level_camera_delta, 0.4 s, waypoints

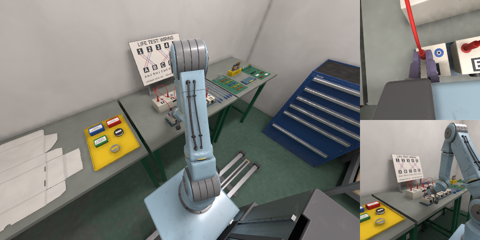R -67 573 576, -47 63 62, 80 2 59, 11. Base. Camera 1498, 0 74 67, 100 0 0

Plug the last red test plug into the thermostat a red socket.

R500507500499500499489 B500500500
